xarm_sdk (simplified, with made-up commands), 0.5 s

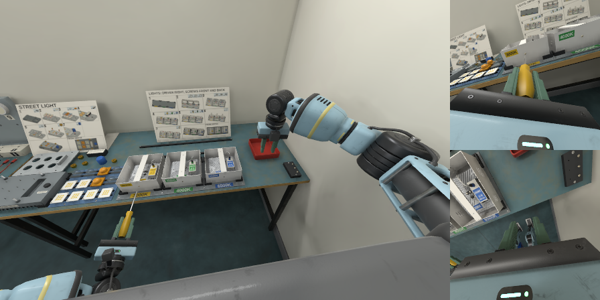R 557 -257 215, -1 1 -100, -16 -99 -1, 33. L 410 331 44, 100 0 1, 0 -86 -50, 26. Base. Head -8 42. Camera 111 -12 638, 74 -10 -67, -14 -99 0
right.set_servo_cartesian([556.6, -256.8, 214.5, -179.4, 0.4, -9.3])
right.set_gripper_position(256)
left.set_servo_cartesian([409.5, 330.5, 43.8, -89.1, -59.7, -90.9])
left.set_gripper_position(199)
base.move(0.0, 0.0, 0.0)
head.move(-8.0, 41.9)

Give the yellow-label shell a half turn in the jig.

right.set_servo_cartesian([556.6, -256.9, 214.6, -179.4, 0.4, -9.3])
left.set_servo_cartesian([406.5, 333.0, 134.2, -91.2, -73.0, -93.4])
left.set_gripper_position(3)
base.move(-0.1, 0.0, 0.0)
head.move(-8.1, 41.8)
